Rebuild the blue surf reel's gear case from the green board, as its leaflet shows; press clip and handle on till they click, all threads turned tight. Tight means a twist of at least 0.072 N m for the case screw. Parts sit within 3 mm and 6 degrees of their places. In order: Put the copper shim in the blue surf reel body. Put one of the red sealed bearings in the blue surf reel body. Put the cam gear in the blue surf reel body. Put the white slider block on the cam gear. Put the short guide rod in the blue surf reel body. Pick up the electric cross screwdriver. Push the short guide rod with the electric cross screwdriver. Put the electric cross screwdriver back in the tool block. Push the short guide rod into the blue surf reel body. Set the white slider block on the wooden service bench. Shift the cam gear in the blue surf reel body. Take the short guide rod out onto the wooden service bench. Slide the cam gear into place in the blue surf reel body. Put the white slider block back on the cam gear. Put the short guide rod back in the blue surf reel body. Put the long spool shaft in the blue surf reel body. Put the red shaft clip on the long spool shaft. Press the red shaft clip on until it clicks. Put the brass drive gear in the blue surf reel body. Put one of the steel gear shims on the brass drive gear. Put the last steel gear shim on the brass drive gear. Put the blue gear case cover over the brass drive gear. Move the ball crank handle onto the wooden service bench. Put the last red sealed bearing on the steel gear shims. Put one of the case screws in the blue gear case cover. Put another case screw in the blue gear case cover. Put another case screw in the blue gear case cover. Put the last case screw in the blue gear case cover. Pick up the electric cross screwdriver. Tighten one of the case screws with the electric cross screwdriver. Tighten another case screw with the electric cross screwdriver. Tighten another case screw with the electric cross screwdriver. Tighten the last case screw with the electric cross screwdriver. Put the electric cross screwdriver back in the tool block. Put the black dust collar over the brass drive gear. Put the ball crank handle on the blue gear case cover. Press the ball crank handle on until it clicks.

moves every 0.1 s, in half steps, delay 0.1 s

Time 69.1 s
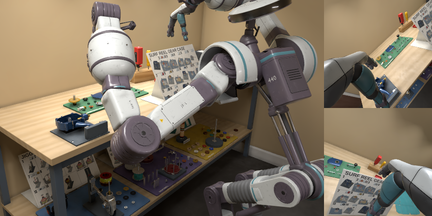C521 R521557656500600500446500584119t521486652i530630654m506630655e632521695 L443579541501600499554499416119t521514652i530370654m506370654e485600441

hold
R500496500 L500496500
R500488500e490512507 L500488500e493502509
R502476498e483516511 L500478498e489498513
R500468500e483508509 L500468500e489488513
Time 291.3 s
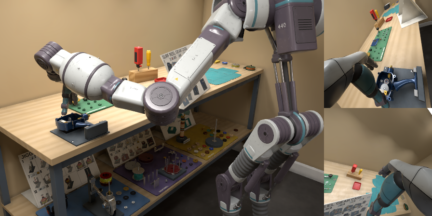C521 R540503693500600500456500590119t521486652i530630654m506630655e645496718 L408617546500600495500495400119t521513652i530374655m506372655e503588482

hold
L502476510500496500500t500493501i500500499m500504500
L506452523500492500500t500490501i500504499m500508500
L513440546502490500500t500489501i500506499m500511500
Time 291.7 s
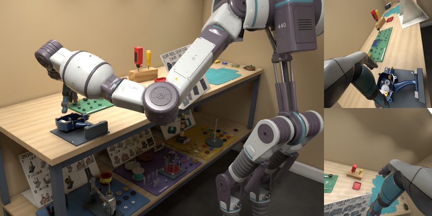C521 R540503693500600500456500590119t521486652i530630654m506630655e645496718 L408614547500600495502495400115t521510653i529377656m505372654e502587482

L519440568502490500500t500490500i501506499m500511500e485502517
L524446585502488500500t500490500i501507499m500511500
L527452597502488500500t500489500i500509500m500511500
L529460600502488500500t500489500i500510500m500511500
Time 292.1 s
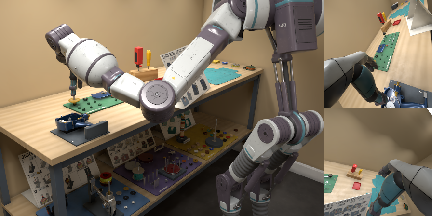C521 R540503693500600500456500590119t521486652i530630654m506630655e645496718 L412602562500600495510495401091t521497653i530386655m506386654e499587484

L529464600502488500500t500495500i500506500m500505500
L529470598502490500500t500496500i500505500m500505500
L529474596502490500500t500501500i500501500m500501500
L527476599502490500500t500496500i500503500m500502500
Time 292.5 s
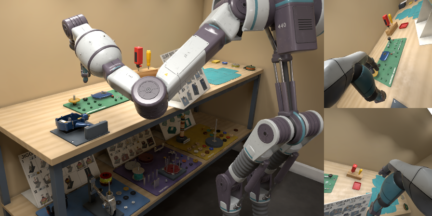C521 R540503693500600500456500590119t521486652i530630654m506630655e645496718 L419594584501600495519495402074t521489653i530394655m506394654e493586489

L530476602504490499500t500499500i500503500m500502500
L530478602504490501500t500497500m500501500
L529480600502490502500t500493500i500505500m500503500
L530480602502490502500t500499500i500501500m500501500
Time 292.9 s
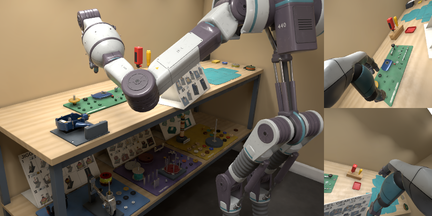C521 R540503693500600500456500590119t521486652i530630654m506630655e645496718 L425589606501600496526496404070t521487653i530397655m506396654e485582496

L530482604504490499500t500501500i500499500
L530484604504490499500i500498500
L530484604502492502500
L528486605502492502500
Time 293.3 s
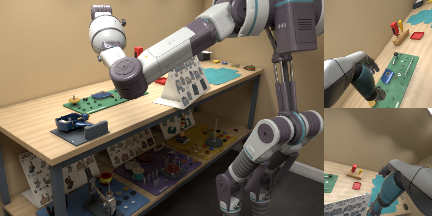C521 R540503693500600500456500590119t521486652i530630654m506630655e645496718 L432586628501600496534496406069t521486653i530397655m506397654e474574505

L528486603504490501500t500501500
L526488593504490501500e460462557
L524490583504492499500
L521492577504494499500e486520574
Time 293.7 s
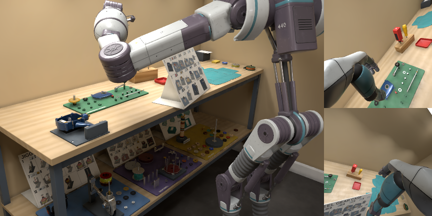C521 R540503693500600500456500590119t521486652i530630654m506630655e645496718 L438583649501600496540496409069t521487653i530397655m506397654e463563517

L522494583504492499500e498550594
L526494591502492500500e500552606
L529492596502492502500
L529490600502490502500
